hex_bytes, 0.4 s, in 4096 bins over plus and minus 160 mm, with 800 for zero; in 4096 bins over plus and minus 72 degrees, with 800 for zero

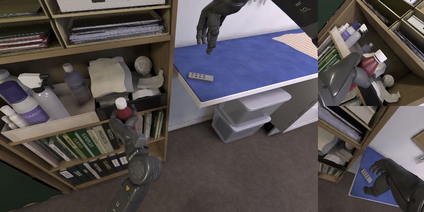R 141 194 442, 0 100 0, -15 0 99, 53, tips 15 13 124, 21 81 126, 4 81 125, -12 82 122, -27 84 109. L -109 372 348, 15 0 99, 99 5 -15, 4, tips 16 -34 122, 20 -59 123, 4 -48 121, -12 -54 122, -28 -65 109. Camera 556, 0 73 68, 100 0 0

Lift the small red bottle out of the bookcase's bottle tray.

7094338857FD7F8C0C71D800800800800800800800800800800800800800800800744C8282D778807802FFF800800800800800800800800800800800800800800800
